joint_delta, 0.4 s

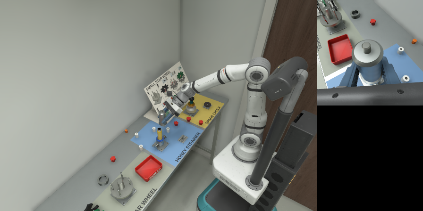R joints -22 3 124 71 41 76, 456 311 1057, 21 75 -62, 96 -27 0, 39. Torso joints 420. Base. Camera -219 884 1912, 59 -49 -65, -67 -74 -6

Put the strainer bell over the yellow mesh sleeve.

R461530491542471476490
